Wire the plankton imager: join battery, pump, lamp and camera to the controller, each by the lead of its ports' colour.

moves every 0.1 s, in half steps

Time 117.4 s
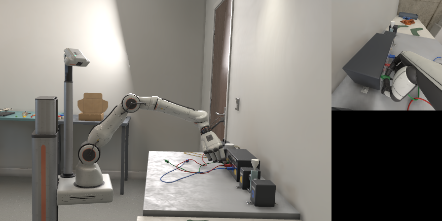C506 R587615705546588506499508400003t523550655i526584658m509565588r486561579l469559572e454538717

Rt501491500i499509499m500498509
Rt501495500i499506499m500497510r500497508l500499506
Ri500501499m500498511r500498505l502496506
R497496501t501501500m500500508r500498509l501498508
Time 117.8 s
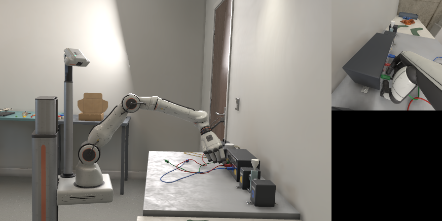C506 R587615705546588506499508400011t523544655i525590657m509561601r486558586l469556578e454538717

R491486499i500498500r500499507
R481474499m500501503r500499506l500501504
R463462497l501500503
R446456497500496500500
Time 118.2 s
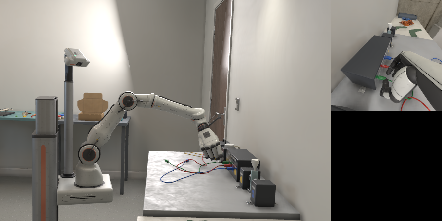C506 R582609705547588506499508400010t524544655i525589657m509562605r486557593l470556584e449535717

R437462500500484500500r500500501
R436476505500472500500
R445490506501466503500
R452496506499464502500
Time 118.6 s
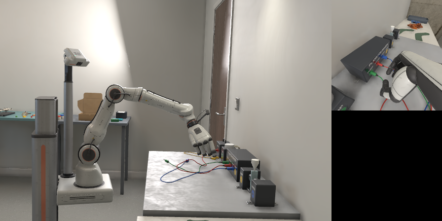C506 R569605706544588516520507402009t524545655i525589657m509562605r486557594l470556585e432525713

R457498507500464500500
R459500506501466498500
R458500505501464498500
R458500508502464501500
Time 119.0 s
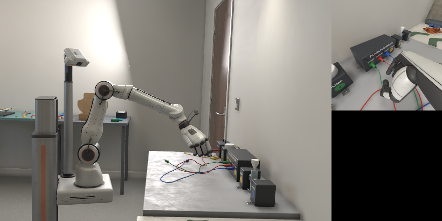C506 R560606709539588527546506411009t524545655i525589657m509562605r486557594l470556585e418521710

R459500506502464501500
R459502506500464500500
R459500506500464500500
R461500507501464498500
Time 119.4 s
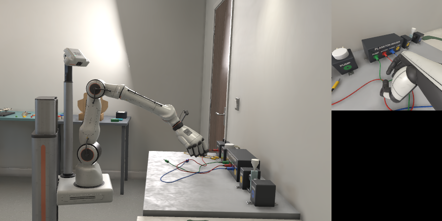C506 R551606711531588536568506427009t524545655i525589657m509562605r486557594l470556585e408519708

R462500506503466499500
R462500506502466501500
R466500508502468501500
R466502508503468499500
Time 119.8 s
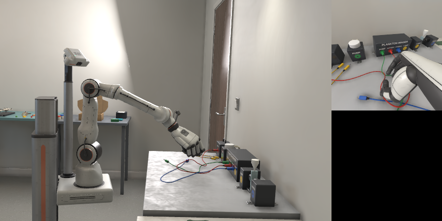C506 R543607713521588543584506446009t524545655i525589657m509562605r486557594l470556585e402519708

R466502508503466499500
R463500508501464498500
R460500509501464498500
R460500509502464501500
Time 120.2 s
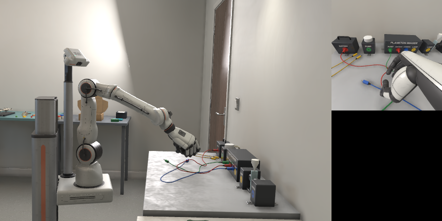C506 R534607715511588547595505469009t524545655i525589657m509562605r486557594l470556585e398519708

R462502510502462501500
R462502510503462499500
R462502510504462501500
R462500510503462502500
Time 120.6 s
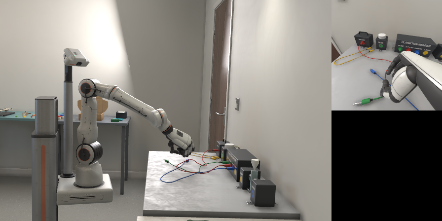C506 R525608717498587549600504497009t524545655i525589657m509562605r486557594l470556585e399519708

R462500510502462501500
R462502510502464501500
R459504511503462502500
R459508511503462502500
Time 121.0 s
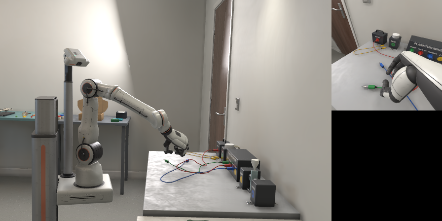C506 R516608719485587546597504524009t524545655i525589657m509562605r486557594l470556585e402519707

R460518516503464502500
R461530522502468501500
R466538521501476503500
R480536515
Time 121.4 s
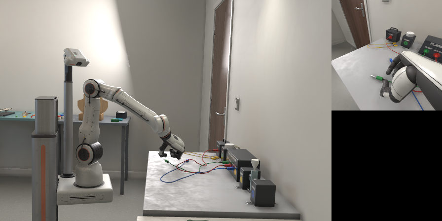C506 R509615723476587543590504543009t524545655i525589657m509562605r486557594l470556585e406519706

R490526510
R497510505502498501500
hold
R498500499500500500500
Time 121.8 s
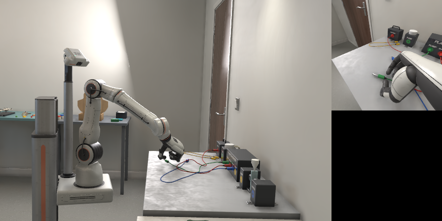C506 R508617724475587543590504544009t524545655i525589657m509562605r486557594l470556585e407519706

hold
hold
R499500502
R498502506
R499502509
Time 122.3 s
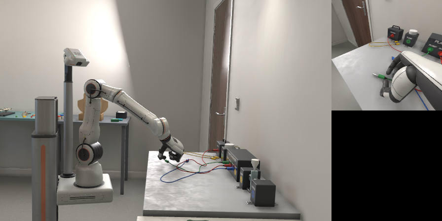C506 R508618725475587543590504543009t524545655i525589657m509562605r486557594l470556585e407519706

R498504511
R498504511
R498504511
R499504509
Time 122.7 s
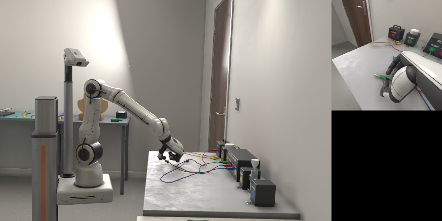C506 R508619727475587543590504544009t524545655i525589657m509562605r486557594l470556585e407519706

R499504509501502498500
R497506508
R498508506
R499508504
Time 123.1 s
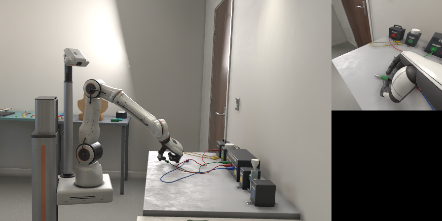C506 R507620729476587544590503543009t524545655i525589657m509562605r486557594l470556585e406519706

R498510503
R499510502
R499510502
R500510500
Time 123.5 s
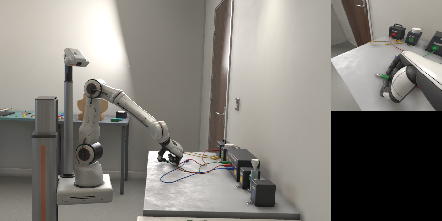C506 R507623729476587544590503543009t524545655i525589657m509562605r486557594l470556585e407519706

R498510499
R498510499
R498510499498500499500
R498498499500500500500t500505500i500496501
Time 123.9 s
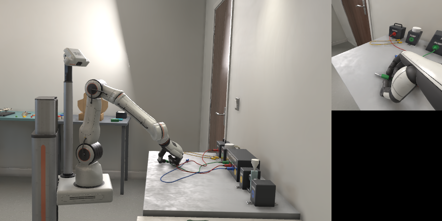C506 R508624730477587544590503543009t524545655i525588656m509562605r486557594l470556585e408519706

R497498498i500496501
Ri501495500
Rt500503500i501494500
Rt500503500
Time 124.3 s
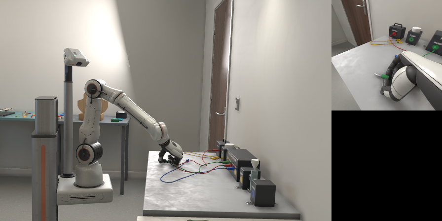C506 R507624729476587544590503543002t524549655i526583657m509562605r486557594l470556585e408519706

Ri500499500
R497500501t500502498i500497498r500500499
R496502499498500499500t501506496i501492496m500500496r500500496l500500497
R497502498499500497500t501510495i502488495l501500496
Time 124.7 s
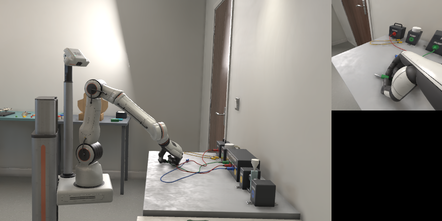C506 R507624729477587544590503543000t524550654i526581656m509562604r486557593l470556584e408519706

R498502499502500497500i502489495m500500495r500500496l501501496
R498502499502500497500m500500495r500500496l501501496
Rr500500496
Rm500500496r500501496l500501497
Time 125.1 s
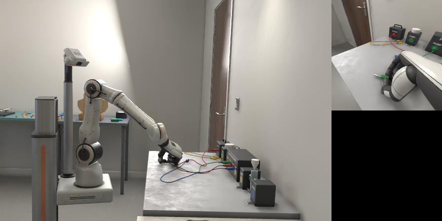C506 R507624729478587545590500543000t524551654i526580656m509562597r486557587l470557579e407519706

Rm500500496r500501496l500501497
hold
Rm500500496r499501496l500501497
Rm500500496l500501497
